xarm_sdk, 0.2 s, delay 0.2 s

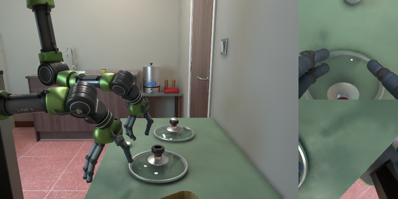R 458 -79 91, 0 0 -100, -64 -77 0, 126, tips 0 -75 145, 12 74 146, -12 74 146. L 491 184 93, 0 0 -100, 69 72 0, 53, tips 0 36 145, 12 -34 146, -12 -34 146. Base. Camera 685 -646 447, -17 96 -23, 98 18 -1
right.set_servo_cartesian([457.7, -78.8, 91.3, 180.0, 0.1, -39.7])
right.set_gripper_position(850)
right.move_thumb(0.0, -74.9, 145.4)
right.move_index(11.5, 73.9, 146.4)
right.move_middle(-11.5, 73.8, 146.4)
left.set_servo_cartesian([491.2, 183.7, 92.8, 179.9, 0.2, 136.3])
left.set_gripper_position(356)
left.move_thumb(0.0, 35.7, 145.4)
left.move_index(11.5, -34.3, 146.4)
left.move_middle(-11.5, -34.0, 146.3)
base.move(0.0, 0.0, 0.0)

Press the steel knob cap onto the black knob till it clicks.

right.set_servo_cartesian([457.3, -81.9, 93.9, 179.8, 0.2, -39.7])
right.move_thumb(0.0, -74.6, 145.1)
right.move_middle(-11.5, 73.6, 146.4)
left.set_servo_cartesian([422.7, 249.4, 53.6, 180.0, 0.2, 137.2])
left.set_gripper_position(358)
left.move_thumb(0.0, 35.8, 145.7)
left.move_index(11.5, -35.3, 146.4)
left.move_middle(-11.5, -34.4, 146.3)
